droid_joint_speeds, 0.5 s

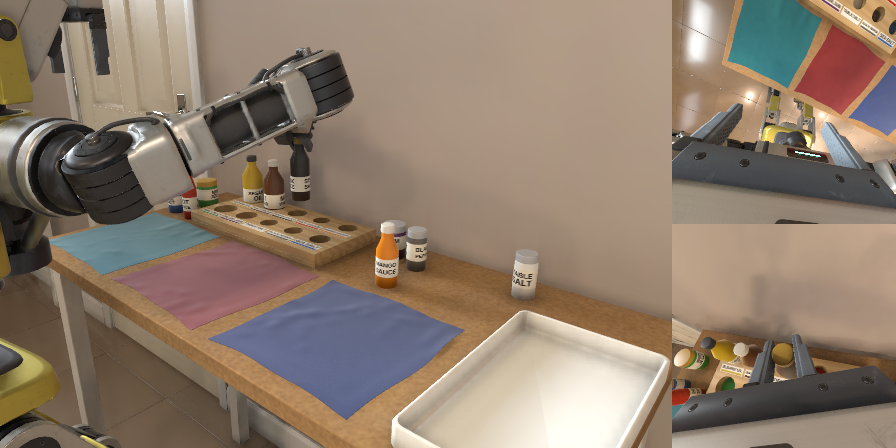R joints 112 31 -109 91 -115 52 64, 632 -110 195, 75 13 -65, 17 -99 0, 24. L joints 132 31 -72 102 139 -115 89, 260 103 375, 0 0 -100, 0 -100 0, 110. Torso joints 332. Base. Camera -367 -769 426, 82 47 -33, 50 -87 0

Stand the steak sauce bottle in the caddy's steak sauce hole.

[-0.16, -0.10, -0.01, -0.11, -0.14, -0.11, 0.04, 1.00, 0.00, 0.00, 0.00, 0.00, 0.00, 0.00, 0.00, 0.00, 0.000, 0.000, 0.000, 0.000]
